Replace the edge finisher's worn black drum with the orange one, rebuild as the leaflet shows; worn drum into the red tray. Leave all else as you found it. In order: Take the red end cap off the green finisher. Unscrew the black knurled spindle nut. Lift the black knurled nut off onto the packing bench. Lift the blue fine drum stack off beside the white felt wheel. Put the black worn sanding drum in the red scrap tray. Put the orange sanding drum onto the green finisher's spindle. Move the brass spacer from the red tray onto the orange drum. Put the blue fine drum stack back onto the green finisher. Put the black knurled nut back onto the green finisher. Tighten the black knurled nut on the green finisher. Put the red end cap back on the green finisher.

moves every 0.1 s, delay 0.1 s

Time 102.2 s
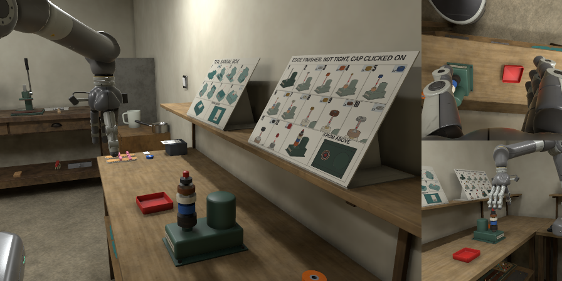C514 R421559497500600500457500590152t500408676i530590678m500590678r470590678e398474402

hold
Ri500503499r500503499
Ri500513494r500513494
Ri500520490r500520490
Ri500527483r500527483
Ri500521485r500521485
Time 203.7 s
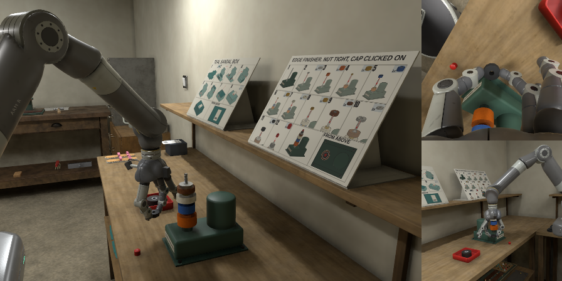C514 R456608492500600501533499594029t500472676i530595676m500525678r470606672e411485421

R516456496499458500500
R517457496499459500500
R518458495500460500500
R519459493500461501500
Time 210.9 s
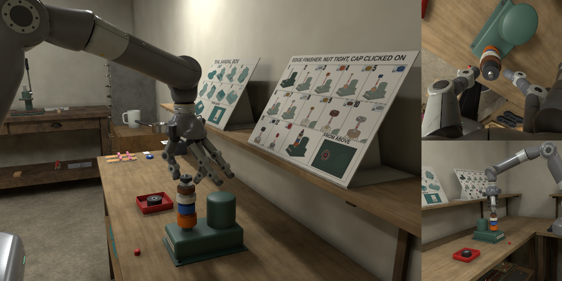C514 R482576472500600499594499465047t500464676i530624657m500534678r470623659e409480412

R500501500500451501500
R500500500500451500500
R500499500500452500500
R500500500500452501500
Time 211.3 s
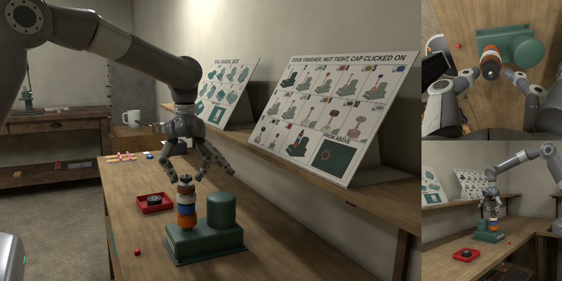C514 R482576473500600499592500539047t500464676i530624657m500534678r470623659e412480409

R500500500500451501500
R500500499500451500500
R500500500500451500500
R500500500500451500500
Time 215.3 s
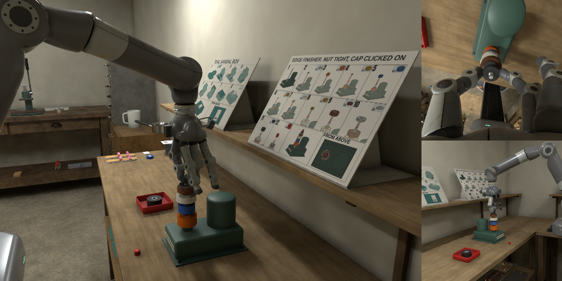C514 R482577472500600500544500410029t500472675i530595676m500524677r470603674e407481415

R500500499500549500500
R500500499500549499500
R500500499500549499500t500510497m500488496
R500500499500549500500t500504499m500495499r500502499
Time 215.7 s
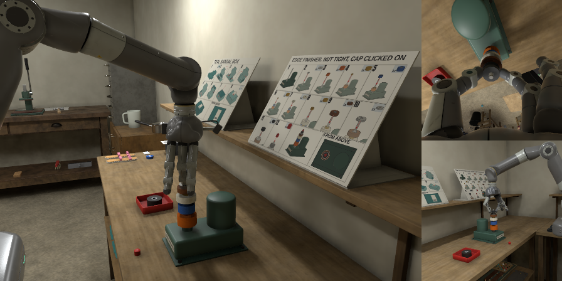C514 R482577472500600500470500405029t500471675i530595676m500524677r470603674e404481417

R500500500500548500500t500499500m500501500r500501500
R500500500499532500500t500498500m500502500
R501500499500512500500t500497500m500502500
R501500500500502500500t500496500m500503500r500499501
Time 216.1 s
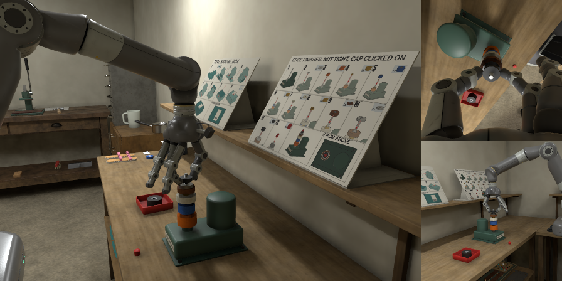C514 R482577472500600500429500430034t500469675i530595676m500527678r470603673e403482420

Rt500494500i500512494m500507500r500509494
Rt500496500i500520489r500513491
R500500500500488500500i500520488r500515489
R500500499500468500500t500499500i500516489r500511492
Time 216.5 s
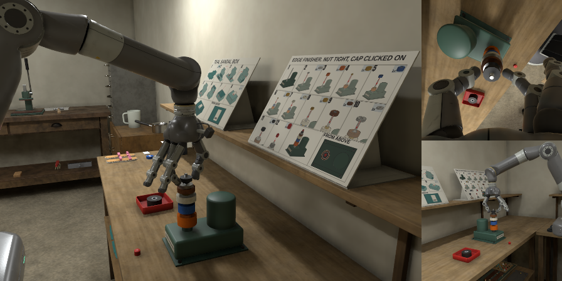C514 R482577472500600500434500425045t500465676i530612667m500533678r470615665e403482419

R500500499500455500500i500511491r500509492
R500500500500451500500i500507494r500506495
R500500500500451501500r500505496
R500500500500451501500i500502498
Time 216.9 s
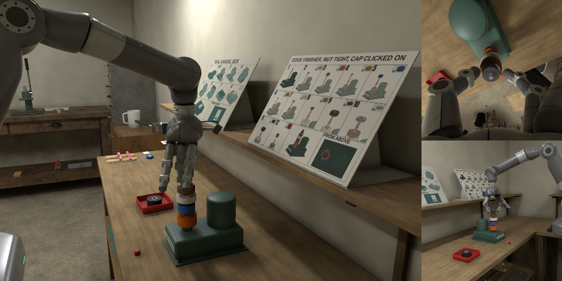C514 R482577472500600499501499400046t500464676i530623658m500534678r470622659e406481416

R500500500500451500500
R500499500500451500500i500501499r500501499
R500499500500451500500
R501500500500451500500
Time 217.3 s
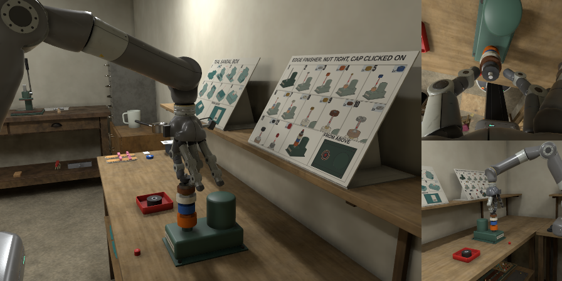C514 R482577472501600499570499429046t500464676i530624657m500534678r470625657e408480413

R500500500500451501500
R500500500500451501500
R500500500500451500500
R500500500500451500500
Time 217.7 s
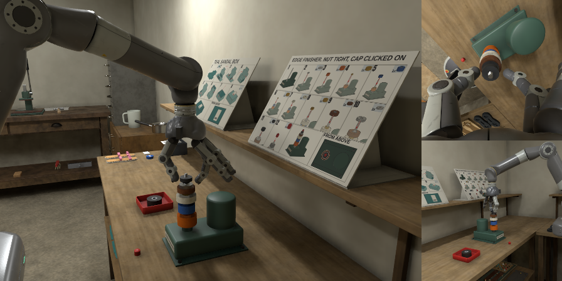C514 R482577472500600500600500497046t500464676i530624657m500534678r470625657e411480410

R500500500500451500500
R500500500500451501500
R500500500500452501500e503500498
R500500500500452500500
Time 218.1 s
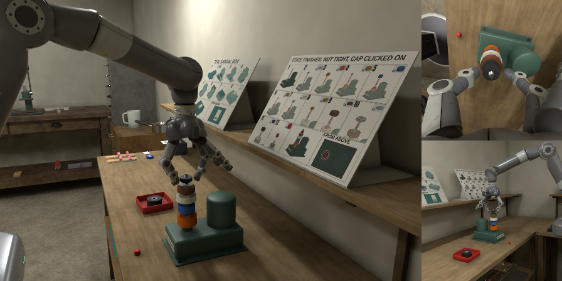C514 R482577472500600500574500567046t500464676i530624657m500534678r470625657e413480409

R499500501500451500500
R500500500500451500500
R500500500500451500500
R500500500500451500500
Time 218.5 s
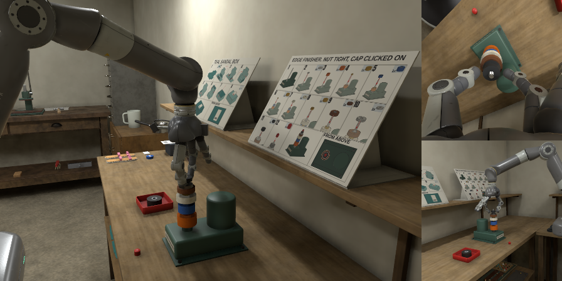C514 R482577473500600500508500600046t500464676i530624657m500534678r470625657e414480407

R500499500500451500500
R500500499500451500500
R500500499500451500500
R499500500499451500500
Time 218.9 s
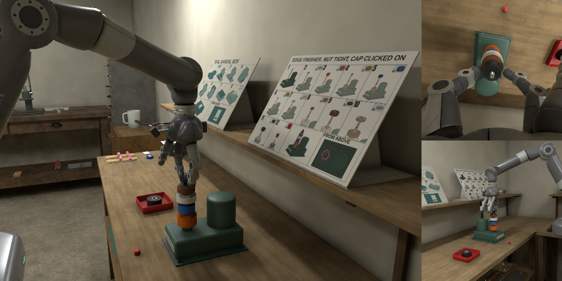C514 R482577472500600500437500577046t500464676i530624657m500534678r470625657e416480404

R500500500499451500500t500508500m500492500
R500500500500451500500t500511500m500488500
R500500499500463501500t500511500m500488500
R500500499500483500500t500501500i500500501m500497499r500499501
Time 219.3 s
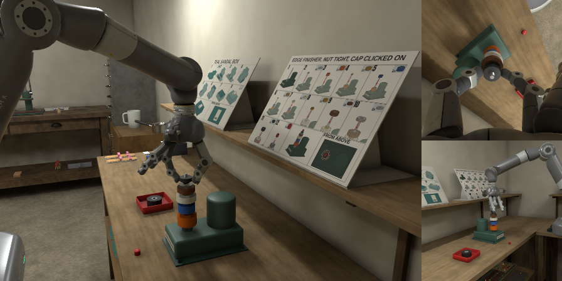C514 R482577472500600500402500519031t500472676i530624657m500527679r470625657e418480402

Rt500503498i500496504m500492496r500496504
R500500500t500507497i500493506m500485494r500493506
Rt500509497i500493506m500484495r500492507
R500499500500512500500t500511497i500492506m500483495r500491507
